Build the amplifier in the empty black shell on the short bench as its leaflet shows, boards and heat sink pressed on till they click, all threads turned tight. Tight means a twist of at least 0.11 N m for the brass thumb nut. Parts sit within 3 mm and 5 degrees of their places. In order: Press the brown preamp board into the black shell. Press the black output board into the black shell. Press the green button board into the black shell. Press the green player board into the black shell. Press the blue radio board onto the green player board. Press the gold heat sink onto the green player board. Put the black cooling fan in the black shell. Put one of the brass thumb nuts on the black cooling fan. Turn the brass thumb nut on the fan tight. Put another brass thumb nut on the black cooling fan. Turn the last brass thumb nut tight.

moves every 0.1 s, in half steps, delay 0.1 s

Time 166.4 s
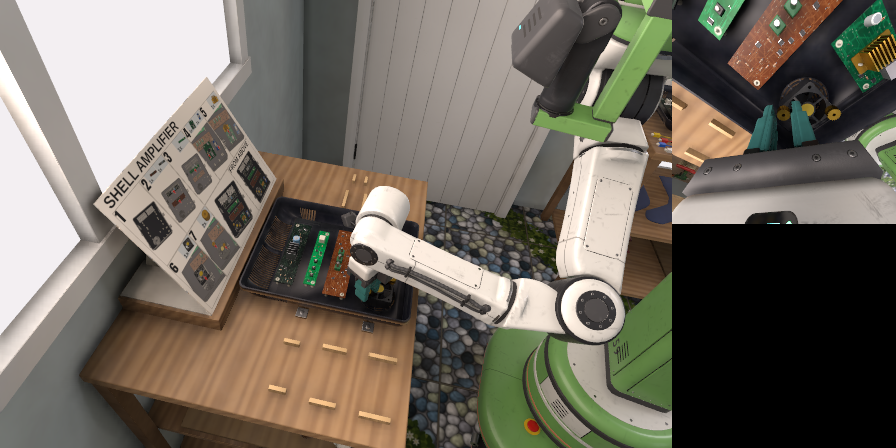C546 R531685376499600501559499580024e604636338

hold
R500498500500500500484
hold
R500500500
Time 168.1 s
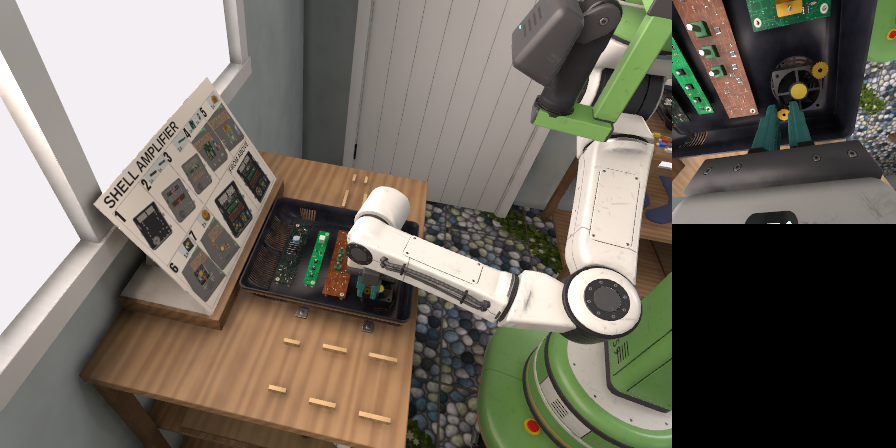C546 R531684375500600501592500462017e600621331

R501500502501614502500
R501500502500614500500
R501500502500614500500e487464491
R501500502501614502500
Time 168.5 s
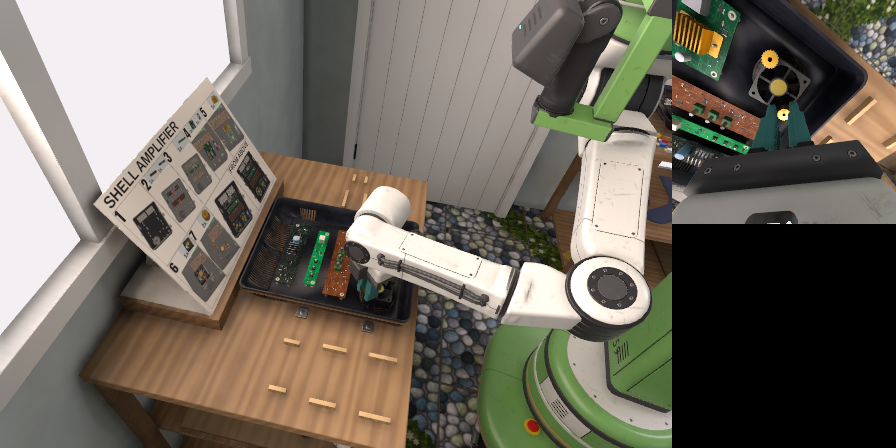C546 R531684375500600501534501406017e598613328

R501500502501614502500
R501500502501614502500e486466495
R501500502500614500500
R501500502501614502500
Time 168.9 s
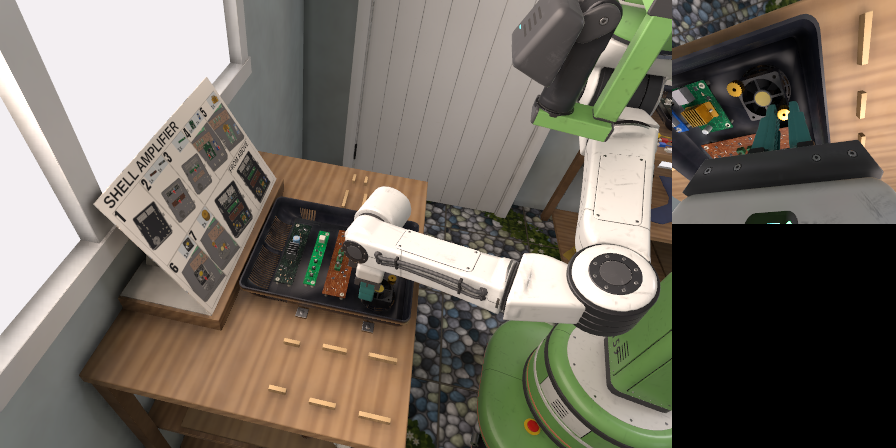C546 R531684375500600501453501412017e595606327

R501500502501614502500
R501498502501616502500e485470500
R501498502499616502500
R501498502499614502500
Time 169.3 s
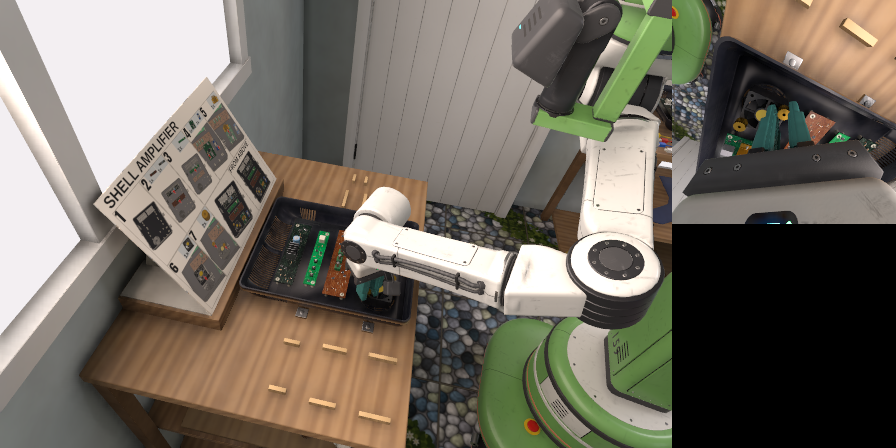C546 R531685375500600501403500477017e593600327

R501498502501614502500
R501498504500614500500e488478501
R501498504500614500500
R501498504501614502500e492476500
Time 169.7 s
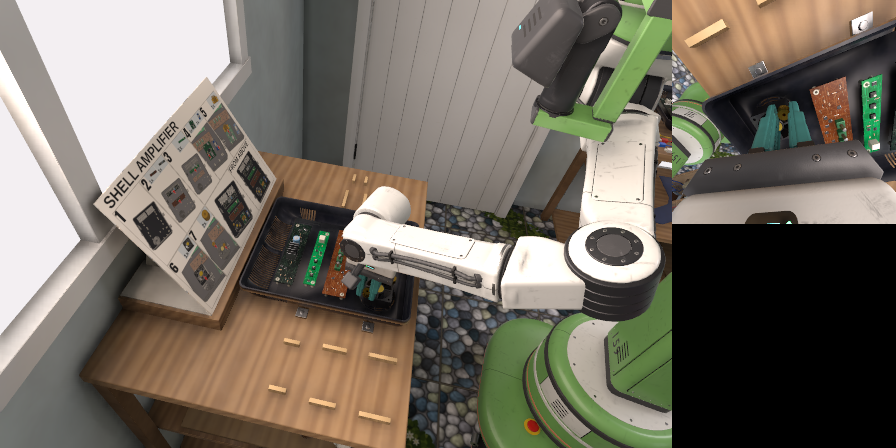C546 R531685375500600500418500557017e591596327

R501498502501614502500
R501498502500614500500
R501498502500614500500
R501498502500606500510e492486502
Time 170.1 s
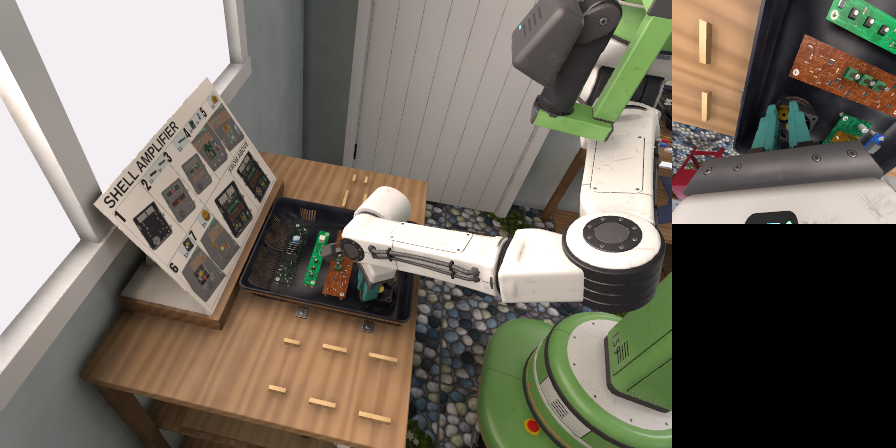C546 R531685375500600500487499599017e589592327

R501498502500568500507
R502498501500526500500
hold
hold
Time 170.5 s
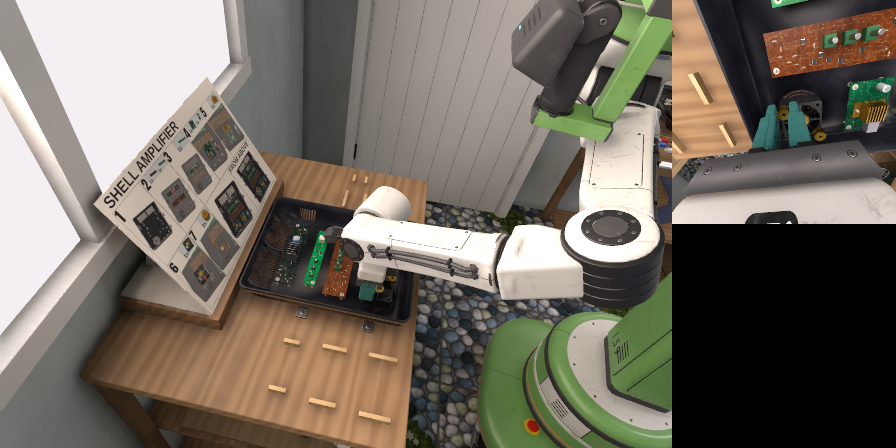C546 R531685376500600501517499598023e588591327

hold
hold
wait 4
R499500498
hold
